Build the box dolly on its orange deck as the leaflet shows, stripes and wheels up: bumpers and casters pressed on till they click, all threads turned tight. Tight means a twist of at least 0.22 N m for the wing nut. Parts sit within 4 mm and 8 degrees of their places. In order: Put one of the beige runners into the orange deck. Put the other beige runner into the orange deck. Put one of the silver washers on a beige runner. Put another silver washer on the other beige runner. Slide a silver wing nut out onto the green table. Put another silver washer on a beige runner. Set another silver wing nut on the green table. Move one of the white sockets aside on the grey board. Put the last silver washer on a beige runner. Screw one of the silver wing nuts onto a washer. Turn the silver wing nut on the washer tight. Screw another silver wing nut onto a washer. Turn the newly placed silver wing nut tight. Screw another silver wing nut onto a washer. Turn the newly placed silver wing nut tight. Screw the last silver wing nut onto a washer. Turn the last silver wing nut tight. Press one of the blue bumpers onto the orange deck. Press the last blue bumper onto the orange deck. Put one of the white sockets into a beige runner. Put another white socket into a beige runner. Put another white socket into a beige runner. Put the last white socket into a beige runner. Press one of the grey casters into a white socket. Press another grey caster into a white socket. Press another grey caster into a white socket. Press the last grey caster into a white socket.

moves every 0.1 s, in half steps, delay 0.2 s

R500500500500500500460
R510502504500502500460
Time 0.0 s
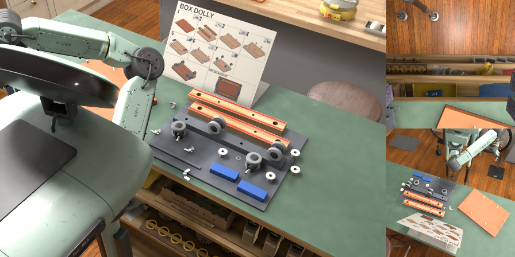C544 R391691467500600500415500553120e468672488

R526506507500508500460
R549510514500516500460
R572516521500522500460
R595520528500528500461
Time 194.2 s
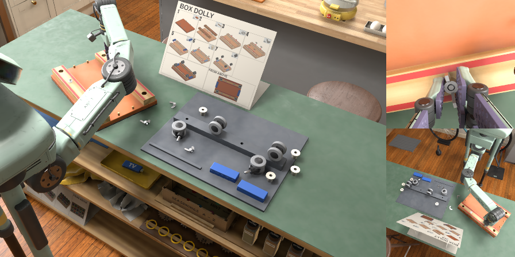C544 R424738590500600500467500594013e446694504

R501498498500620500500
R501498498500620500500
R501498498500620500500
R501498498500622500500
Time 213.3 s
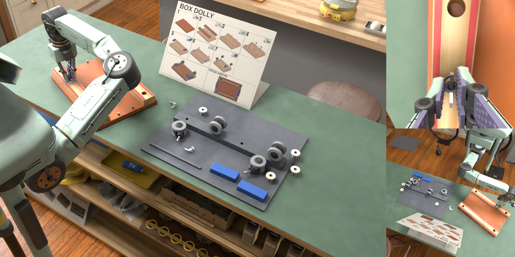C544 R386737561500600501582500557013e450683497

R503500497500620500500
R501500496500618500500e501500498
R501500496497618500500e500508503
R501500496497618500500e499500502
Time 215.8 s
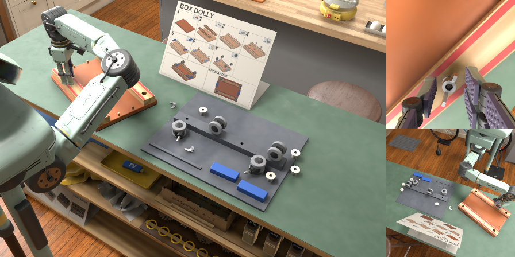C544 R387738561500600500499500400037e450682497

R500500500500384500500
R500500500500386500500e505532510
R500500500501384498500
R500500500500384500500
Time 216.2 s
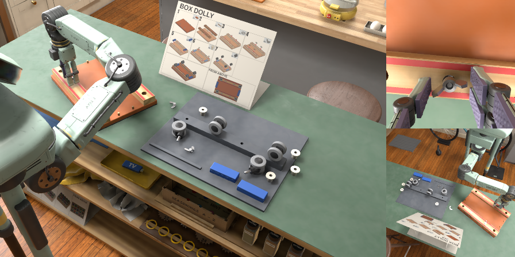C544 R387737561500600500575500434046e451688499

R500500500500384500500
R501500498500386500500
R501502498500386500500e501502498
R500500500500382500500
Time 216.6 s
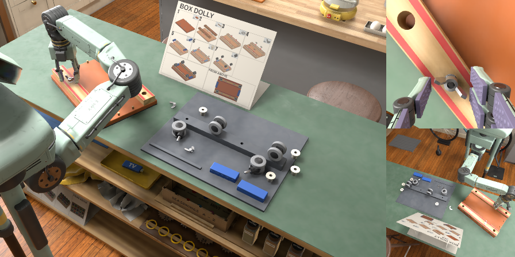C544 R387737561500600500599500516046e451693501

R500500500500384500500
R500500500500384500500e500498500
R502500501502386501500e502484494
R500500500502386501500
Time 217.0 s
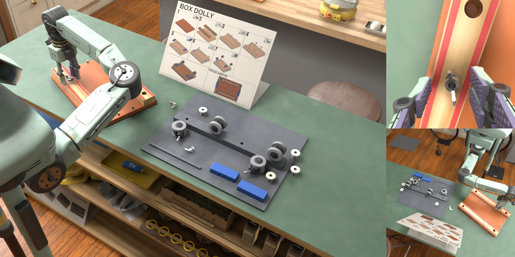C544 R387737561500600500552500586046e451695501

R500500500500384500500
R500500500501386498500e498494499
R502500501501384498500
R500500500500384500500
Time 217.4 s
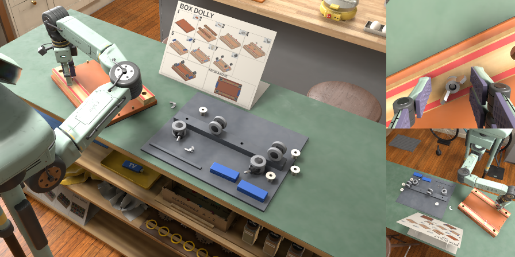C544 R387737561500600500469500595046e452695501

R499500502500386500500e500498500
R502502501500386500500e498482496
R500500500500384500460
R500500500500386500460
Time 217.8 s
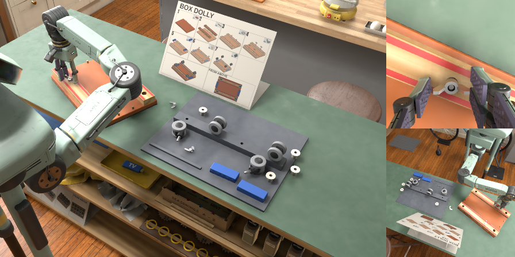C544 R387738561500600500407500537046e452695501

R500500500500412500460
R500500500501454498462
R500500500501514498500
R502500501500574500500
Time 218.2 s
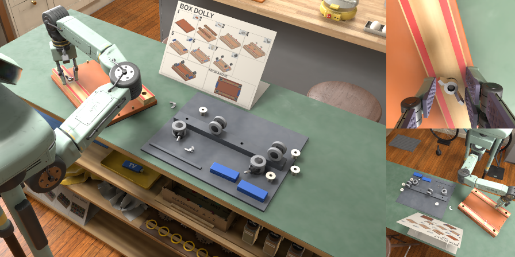C544 R387737561500600500408500460030e451696501

R500500500499608502500
R500500500500620500500
R500500500500618500500
R501500498500616500500
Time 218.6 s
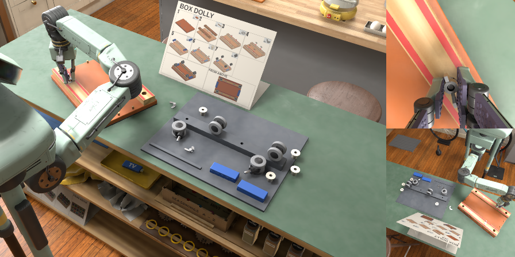C544 R387738561500600500400500499014e451694501

R501500498500618500500
R501500498500616500500
R501500498500616500500
R501500498500618500500
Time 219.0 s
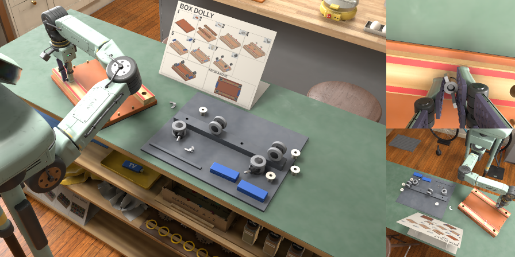C544 R386738561500600500437500578014e451689499

R501500498500616500500e501494496
R503500497500620500500
R503500497499620502500e500498500
R503500497499618502500e504506501
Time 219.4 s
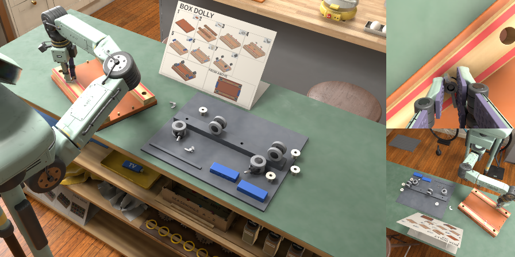C544 R386738561500600500518500598014e450684498

R503500497500618500500
R501500496498616499500e500502500
R501500496497616500500
R501500496497616500500e501500498
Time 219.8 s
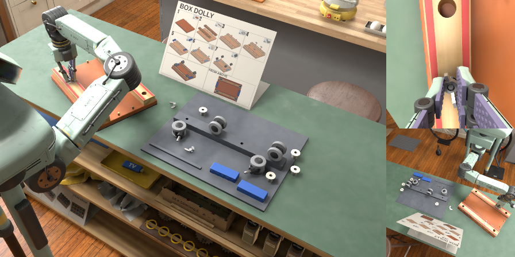C544 R386738562500600501588500548014e450683497

R501500496497616500500e500506503
R501500496497616500500e500500500
R501500496497616500500e500506503
R500500497499620502500e502504501
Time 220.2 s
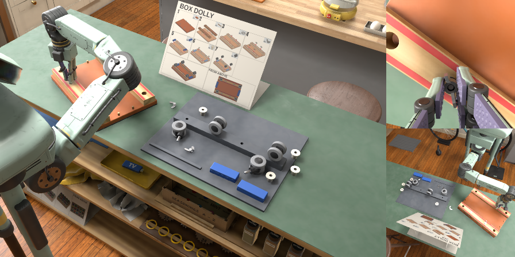C544 R387738562500600501593500463014e450684497

R498500496499616502500e499500502
R500500497497616500500e499502502
R500500497497618500500
R500500497499618502500
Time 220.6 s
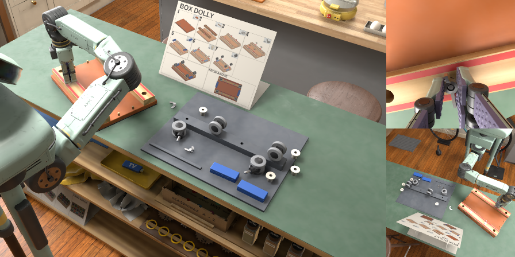C544 R387738561500600501531501405014e451684497

R498500499499592502500
R498500499500544500500e497494500
R498500499500512500500
hold
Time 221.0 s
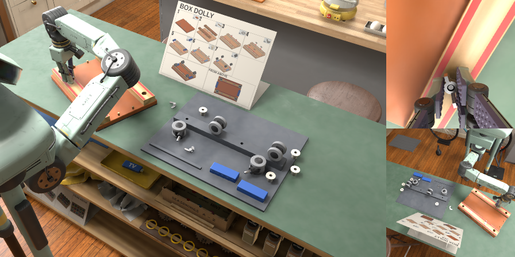C544 R387738561500600501453500412014e450680496

hold
R498500499499498502513
hold
hold
